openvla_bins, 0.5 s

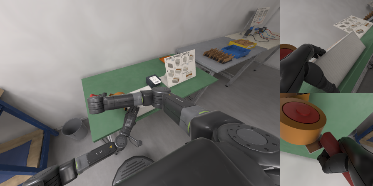R -251 1 616, -29 -65 70, -19 75 63, 0, tips 36 57 92, 19 32 78, 7 31 75, -8 29 72, -20 28 68. L -28 165 688, 22 -6 97, -21 97 11, 96, tips 15 13 123, 21 -107 123, 4 -107 125, -13 -107 122, -28 -104 102. Base. Head -24 47. Camera 688, 0 -68 -74

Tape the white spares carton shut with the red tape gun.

159 101 123 102 93 160 0 128 128 128 128 128 128 128 128 128 128 128 128 127 127 127 129 128 128 128 128 128 239 128 128 128 128 128 128 129 128 127 128 128 128 128 128 128 128 128 128 128 128
